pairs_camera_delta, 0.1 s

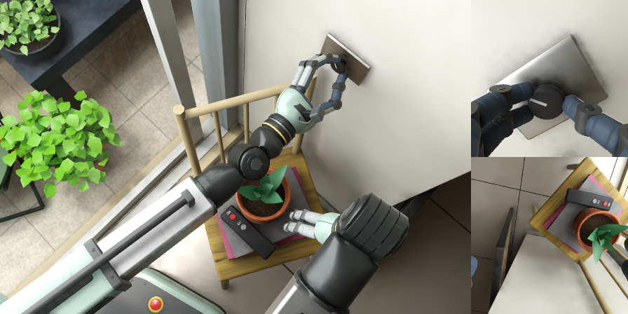R 162 146 730, 0 27 96, -88 -46 13, 126, tips 0 -75 146, 12 74 147, -12 74 147. L 190 -164 802, 68 -70 19, 59 69 42, 24, tips 0 20 145, 12 -21 146, -12 -21 146. Camera 1657, 0 -27 -96

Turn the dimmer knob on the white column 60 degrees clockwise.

R: position x=+0 y=+0 z=+0 | L: position x=-1 y=-1 z=+1 rotation rx=+14.2 ry=-14.7 rz=+4.0 grip=-14 thumb thumb_x=+0 thumb_y=-5 thumb_z=-2 index index_x=+0 index_y=+5 index_z=-2 middle middle_x=+0 middle_y=+6 middle_z=-2
